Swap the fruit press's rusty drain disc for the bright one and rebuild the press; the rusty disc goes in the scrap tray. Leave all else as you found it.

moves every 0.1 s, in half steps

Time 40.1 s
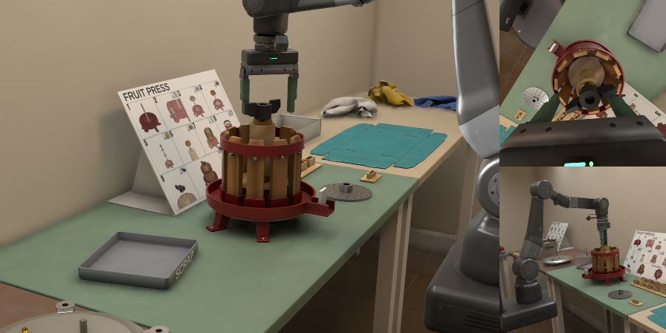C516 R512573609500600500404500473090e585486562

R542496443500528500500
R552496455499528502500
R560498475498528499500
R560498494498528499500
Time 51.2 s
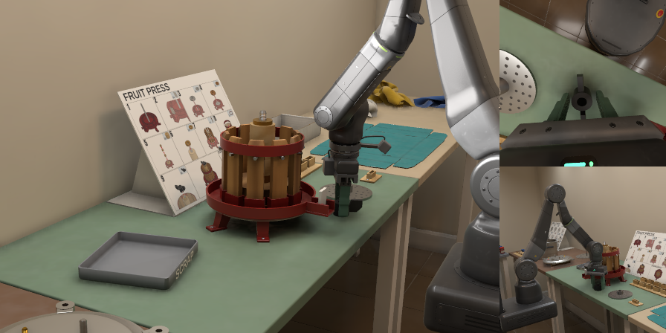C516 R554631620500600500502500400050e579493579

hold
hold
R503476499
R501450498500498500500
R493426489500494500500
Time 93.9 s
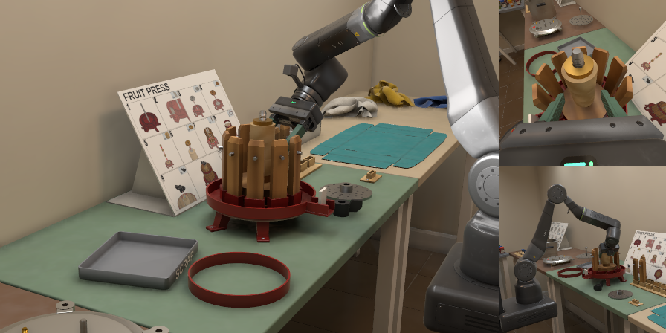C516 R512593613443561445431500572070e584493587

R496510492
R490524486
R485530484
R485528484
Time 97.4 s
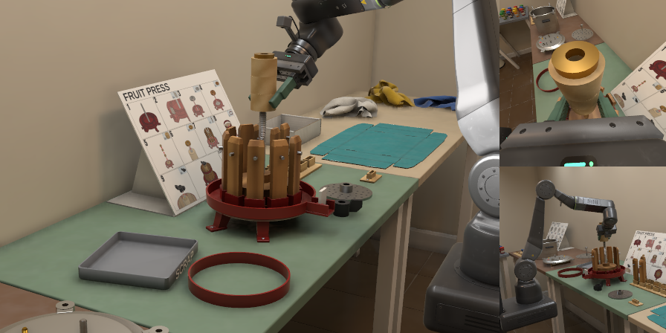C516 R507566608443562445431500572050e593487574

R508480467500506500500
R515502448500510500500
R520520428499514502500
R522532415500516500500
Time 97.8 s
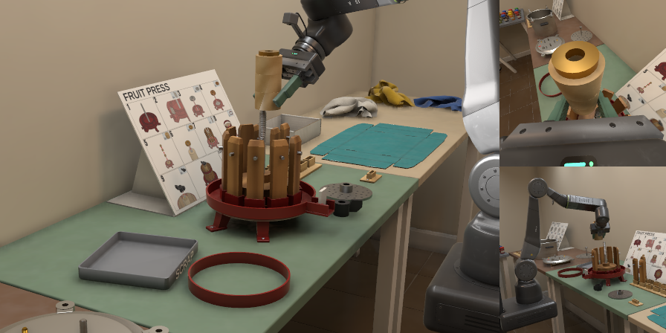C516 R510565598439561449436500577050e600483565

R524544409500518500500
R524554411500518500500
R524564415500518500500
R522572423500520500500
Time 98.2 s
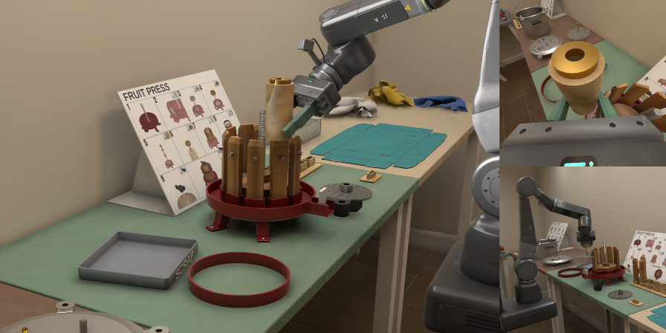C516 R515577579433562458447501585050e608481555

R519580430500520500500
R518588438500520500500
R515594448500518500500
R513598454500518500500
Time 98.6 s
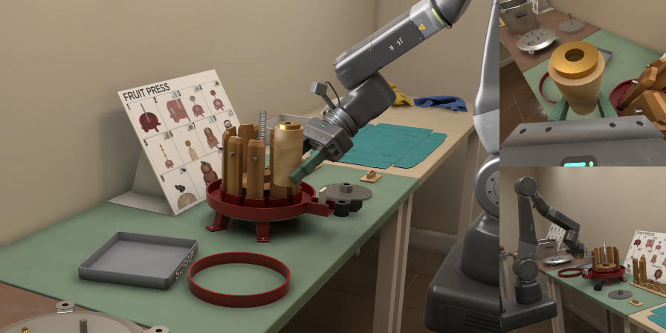C516 R518596565428562469461500592050e605481555

R510596461500516500500
R510592467500514500500
R508578477499512502500
R505562487499508502500
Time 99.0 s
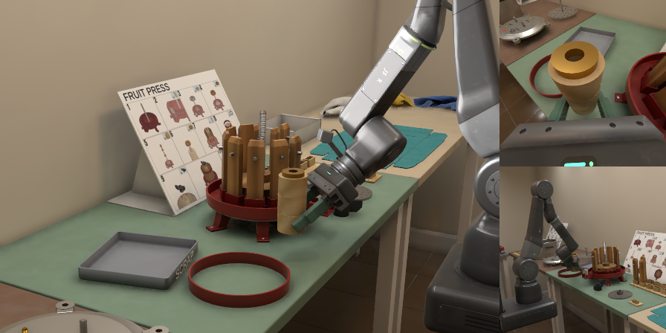C516 R520616558425562478472500596050e584487566

R502544494
R501530498
R500516500
R501506498
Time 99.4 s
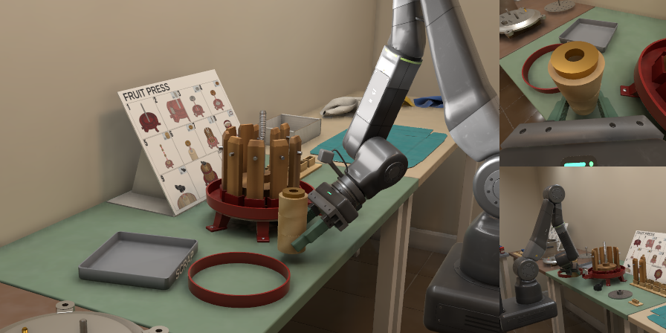C516 R520624557424562478473500596050e573494574

hold
hold
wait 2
R502498501
R501500503
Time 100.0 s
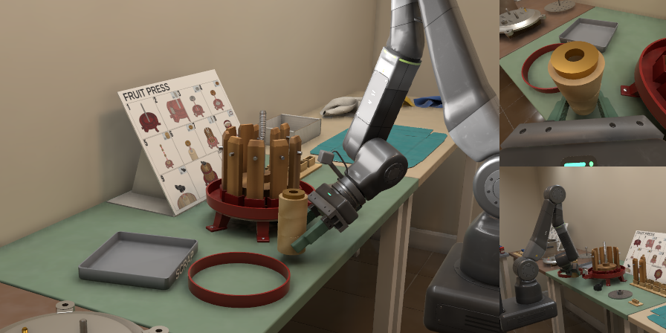C516 R520624557424562478473500596050e573494574

hold
hold
hold
R503508499
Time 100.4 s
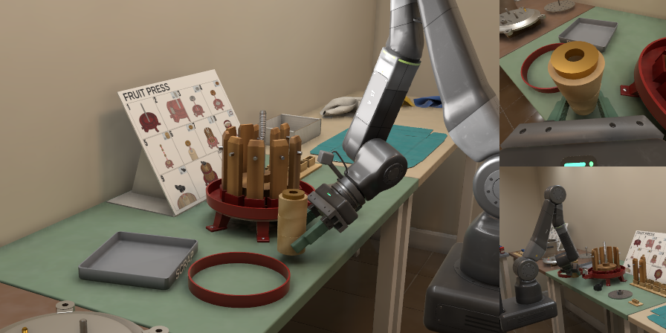C516 R520624557424562478473500596050e573494574

R504520501
R504520501
R502514501500500500520
R501506498
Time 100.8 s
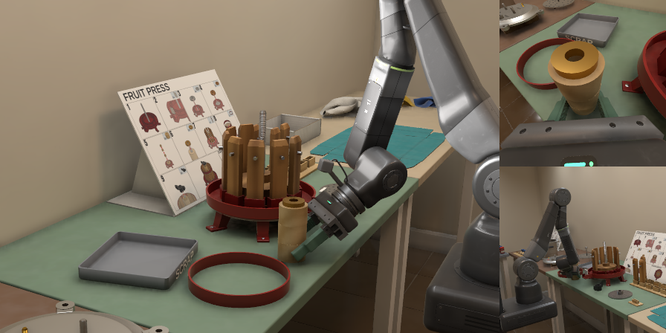C516 R521629557424562478473500596050e568498579

R501502498
hold
hold
hold
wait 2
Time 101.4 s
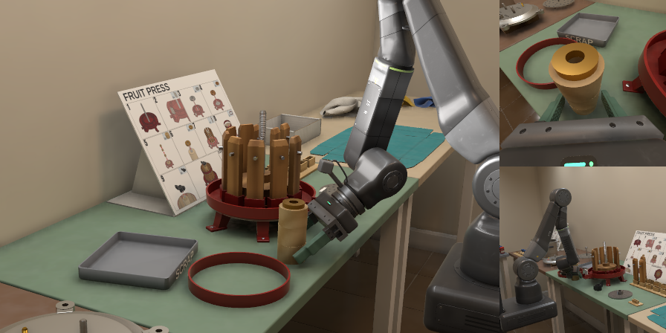C516 R521629557424562478473500596070e567499579

R519484505
R539468510
R557454514
R567448520
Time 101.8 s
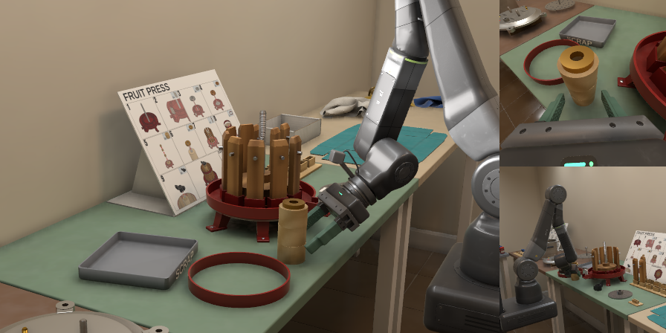C516 R528623559424562478473500596070e578493577

R575446534500494500500
R580448548500488500488
R575448568500484500500
R563448585500482500500
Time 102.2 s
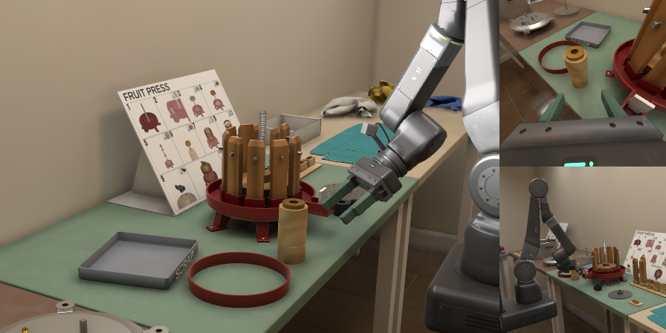C516 R544611569426561473466500594062e601484568

R536450600501480498500
R505452608501478498500
R473458609501478498500
R450464608500480500500
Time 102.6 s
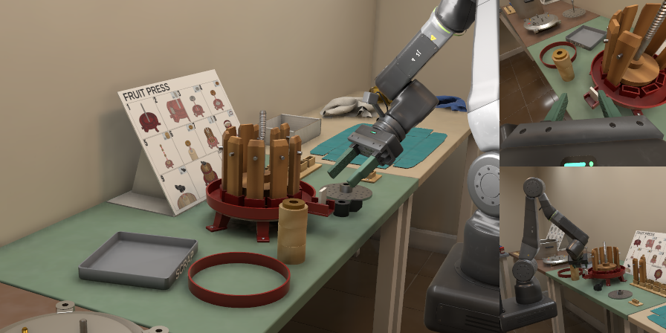C516 R546601592431561461451500587058e605483571

R435470602500482500500
R429472597502484501500
R423474583502484501500
R417476564500484500500
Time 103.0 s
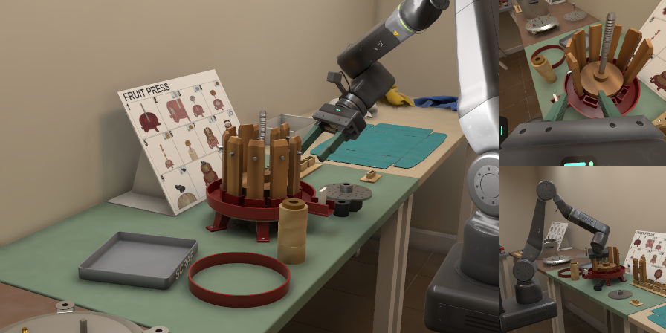C516 R531595612437562453440500580058e595489583

R409484527500484500500
R410494491502486501500
R426508469501490503500
R450520467499494502500
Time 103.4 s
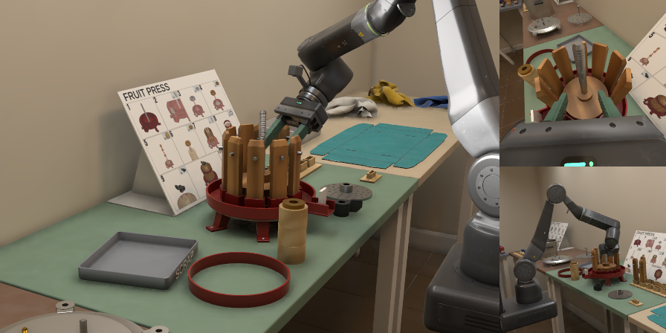C516 R513594613443562446432500573058e585493587

R473528475
R488528487
R496520492
R499508496
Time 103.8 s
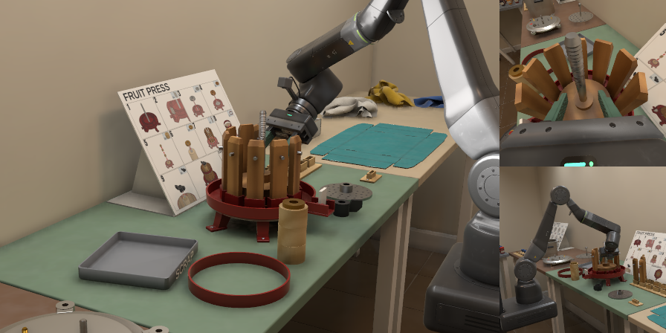C516 R509600610443561445431501572058e580496588

hold
hold
hold
R496514494
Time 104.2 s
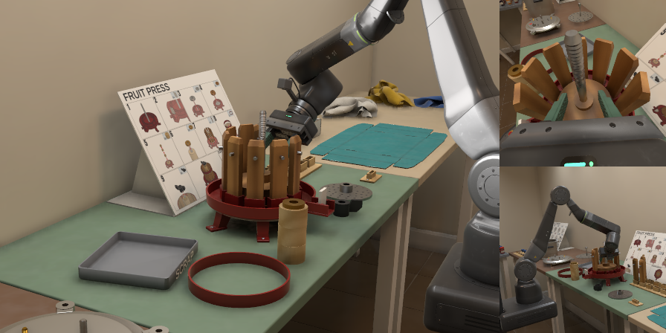C516 R509600610443561446431500573058e580496588

R493528491
R491532488
R495526492
R498514493
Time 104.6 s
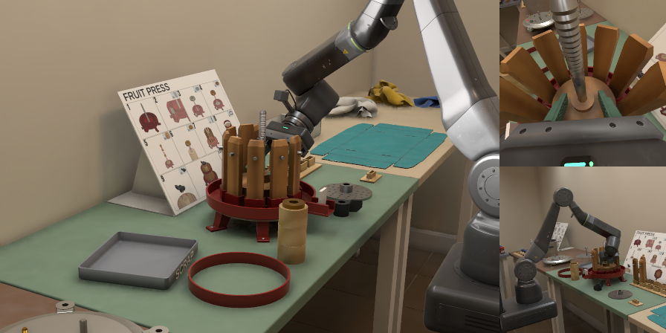C516 R507607608443561445431501573058e577498591

R499504496
hold
R501500498502500501460
R503500499502498501460
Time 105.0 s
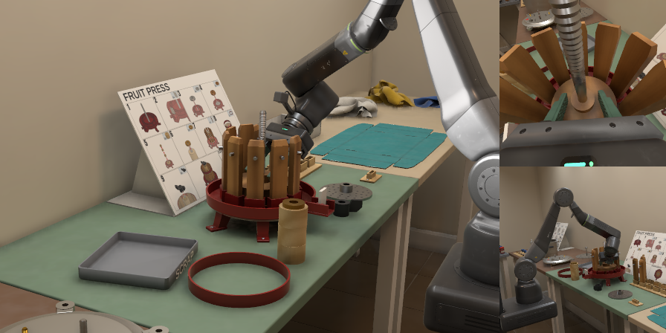C516 R507607608443562446431500572058e577499591

R503498499500500500460
hold
R501498498500500500500
R501500498500500500460
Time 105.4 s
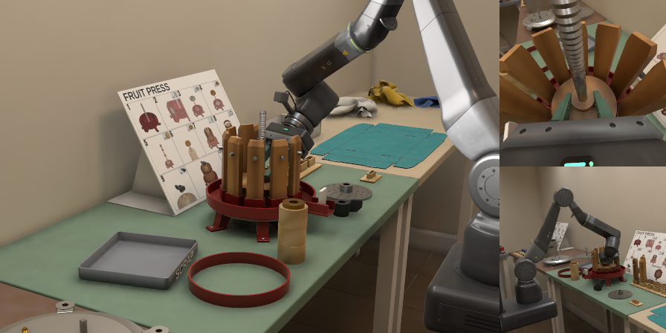C516 R507607608443562446431500572040e577499591

hold
hold
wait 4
R501476498
R501450498
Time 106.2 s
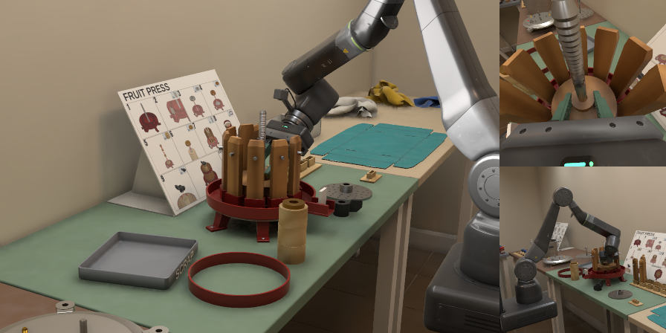C516 R507604608443562446431501573040e577498590

R501424496
R501408498
R501398498
R501398498
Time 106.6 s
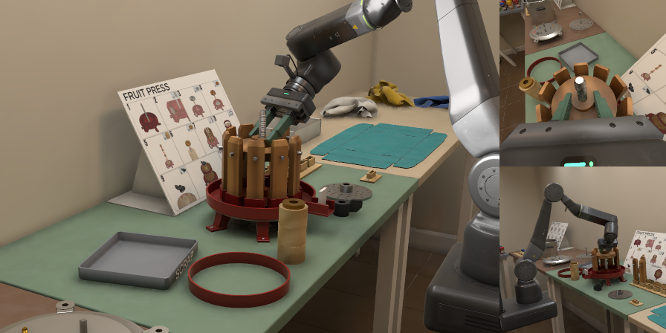C516 R507584608443562446431500573040e585491582

R501400498
R501402498
R501406498
R497416497
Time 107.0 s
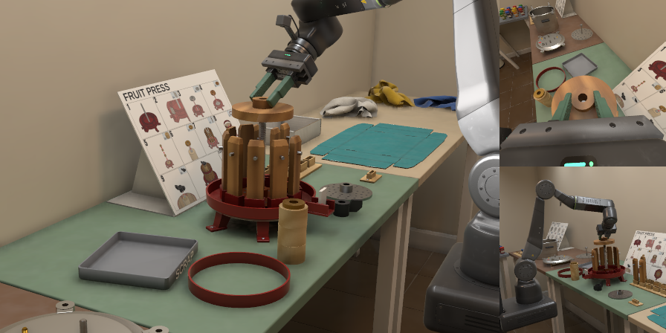C516 R507564608443562446431500573040e592487574

R481442493
R460468488499502502500
R431492479499506502500
R408506471500510500500
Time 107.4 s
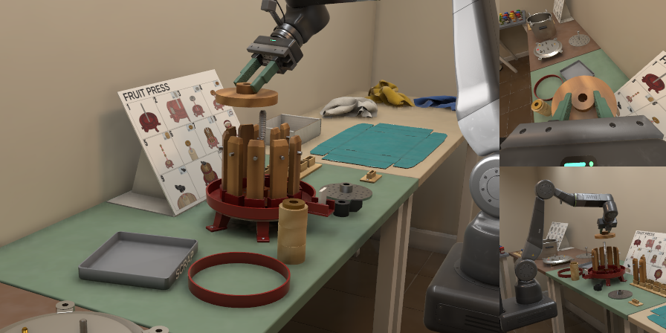C516 R496559605442562447433500574040e591487572

R393522466500512500500
R392536463500512500500
R394552464501512503500
R400562464501512503500
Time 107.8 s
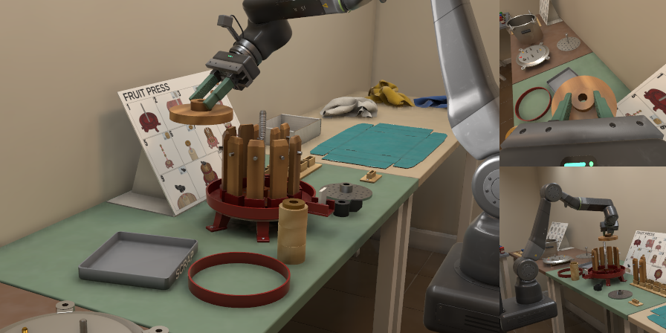C516 R472568597437562452440500580040e579491573

R405568463500512500500
R407572464500512500500
R406574466499512502500
R408572467501512503500
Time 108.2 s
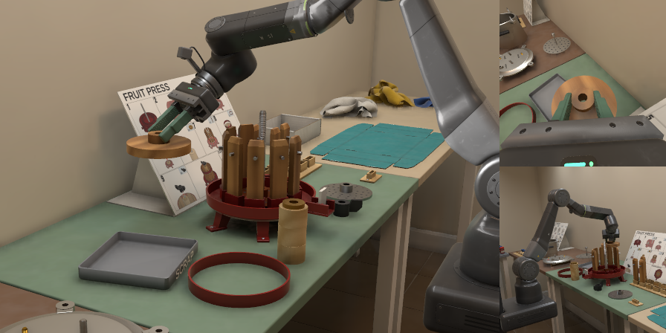C516 R452584589434561458447501585040e563499573

R408572467502512501500
R409572465500512500500
R406574466500512500500
R408572467500512500500
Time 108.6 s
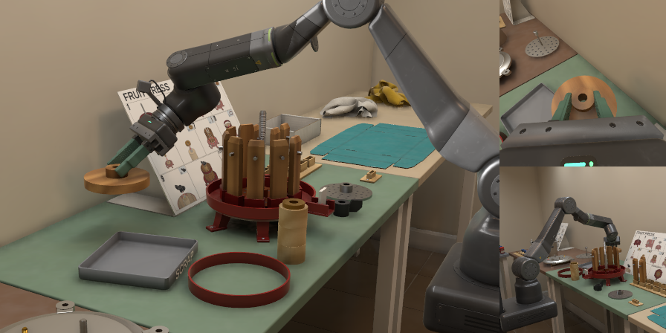C516 R431600582431562463454501589040e547511571

R410570467501512503500
R415568469501512503500
R434562476500510500500
R457552484500506500500
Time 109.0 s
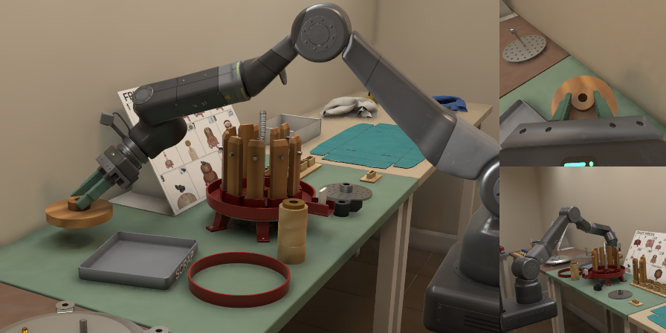C516 R415614575428562469460501592040e533525567

R479540494
R494532500
R499518502
R502508501
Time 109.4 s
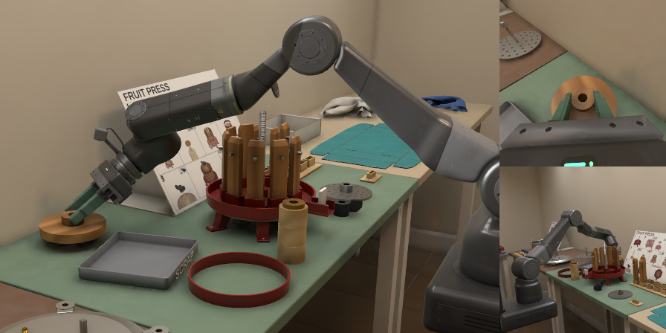C516 R412620575428562469461500592040e529531566

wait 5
R504496501
hold
hold
hold
R504508501
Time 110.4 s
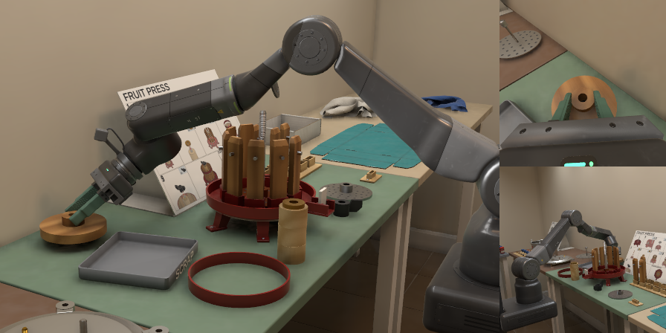C516 R413620575428562469461500592040e529531567

R504520501
R504522501499502502500
R504514501499502502518
R504504501500500500500
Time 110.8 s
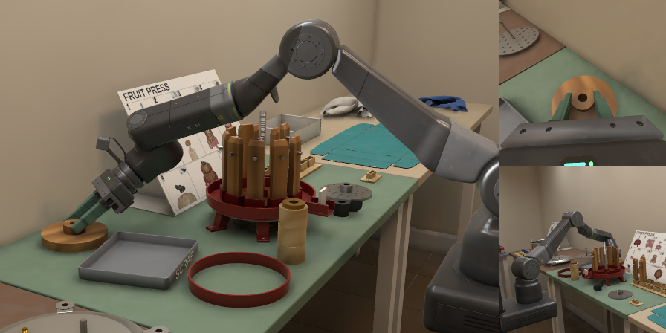C516 R413625575427562470462500592040e528533567

R502500501
hold
hold
hold
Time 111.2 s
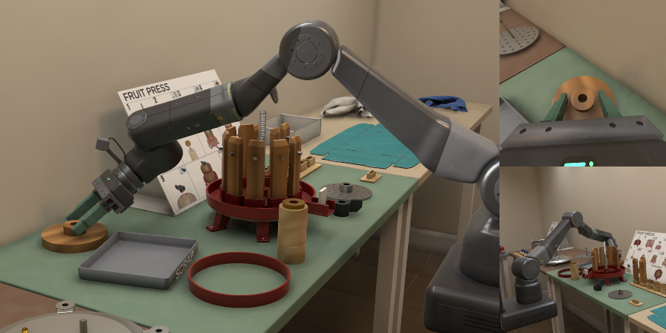C516 R413625575427562469461500592058e528533567

R509474503
R521450507
R543432516500498500500
R566430524500496500488
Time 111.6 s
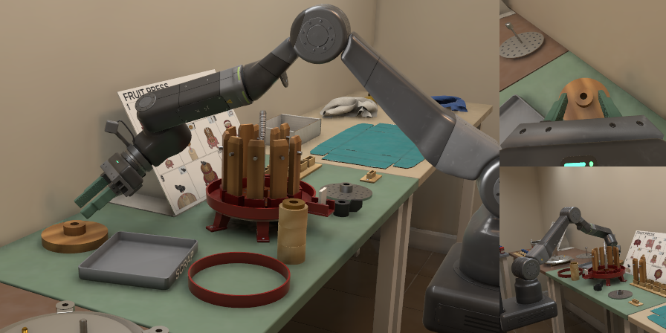C516 R419615578428562469461500592058e533526568

R584424533500494500500
R595426537500492500500
R603428539500492500500
R603428539500492500500
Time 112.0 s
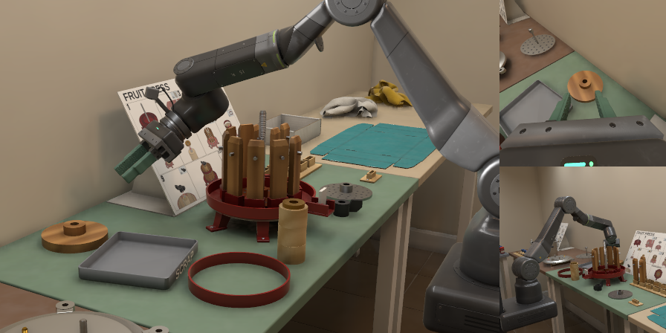C516 R440599586429561466456500590046e548510571

R603426539500492500500
R603426539500492500500
R603428539501492498500
R603428539499492497500
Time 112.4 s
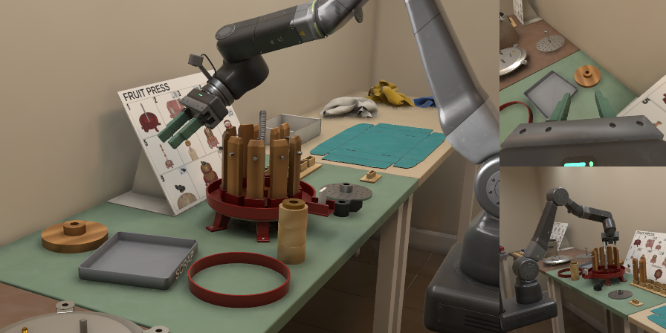C516 R461583594431561462451500587046e566497573

R603428539498492499500
R605428540500492500500
R603428539501492498500
R603428537501490498500
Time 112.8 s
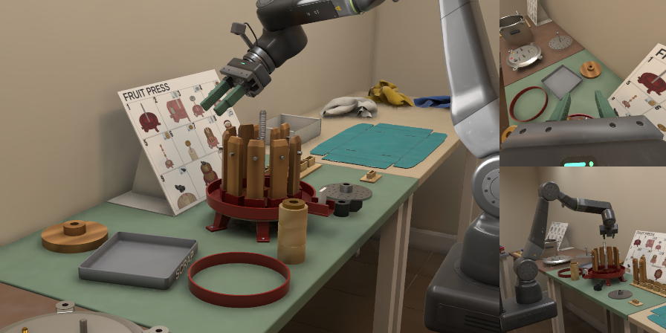C516 R483568603433561458447500585046e583489572

R605432538500490500500
R607444539500490500500
R602472537500490500500
R589506530500488500500
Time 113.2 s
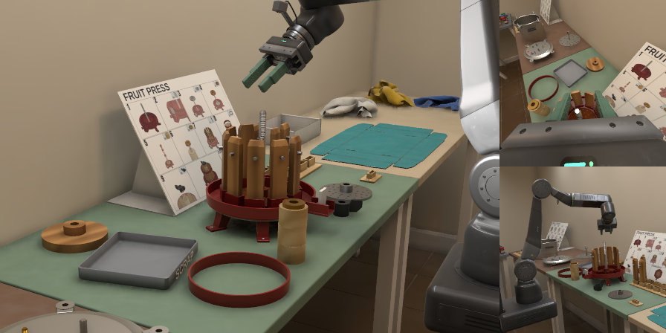C516 R505559611436561454441499581046e595485571

R565552521501488498500
R543590511499488497500
R518614502498490499500
R502624494500490500500
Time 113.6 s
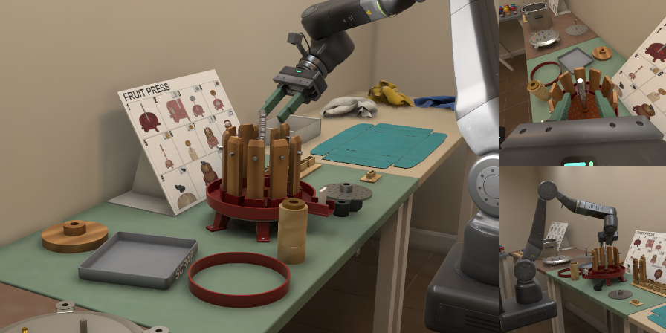C516 R512579614440561448435500576046e592488579

R493624489501492498500
R491614488501494498500
R493592489502496501500
R493568489
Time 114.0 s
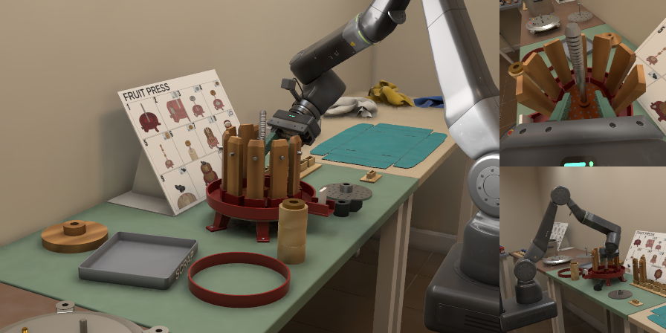C516 R510602611442561446431500573046e581496589

R491548488500498500500
R493534491
R496520494
R499508496
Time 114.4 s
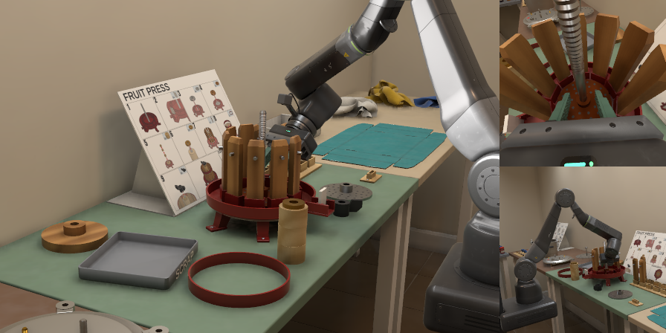C516 R509609610443561445431500572046e577500593

hold
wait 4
R499498497
hold
hold
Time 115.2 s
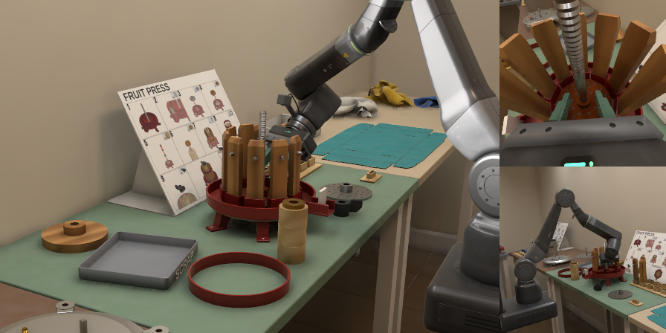C516 R509609610443561445431500572046e576500593

hold
R496514494
R493530491
R491534488
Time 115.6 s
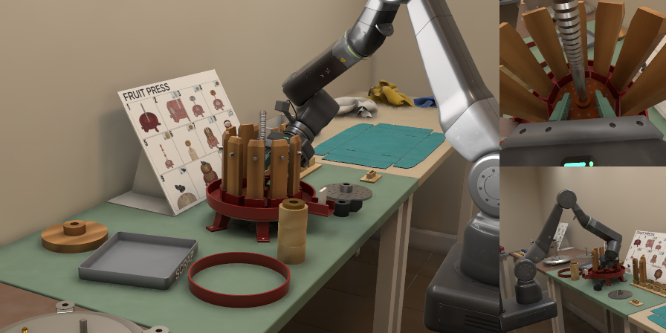C516 R507613609443561445431500572046e575501594

R493526489
R496514492
hold
hold
R501498498502500501460
